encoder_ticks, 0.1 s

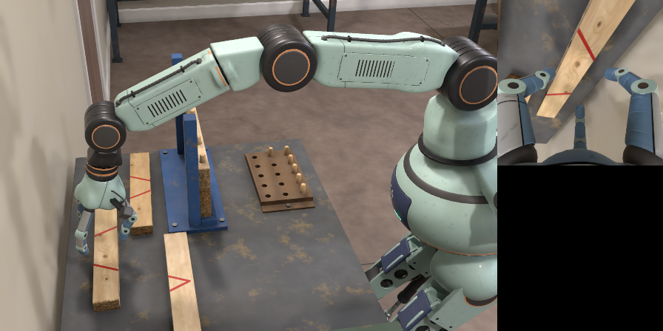R joints -12 66 40 -2 56 2, 704 151 66, 17 4 -98, 97 18 17, 82, tips 0 -50 146, 42 24 147, -42 24 146. Torso joints 270. Base. Camera 422 1109 876, -2 -83 -56, -100 2 1
1915,2803,2499,2026,2684,2067,82,0,-50,146,42,24,147,-42,24,146,270,0,0,2048

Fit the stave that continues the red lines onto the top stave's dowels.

1916,2806,2499,2026,2681,2066,83,0,-50,146,43,24,147,-42,24,146,270,0,0,2048
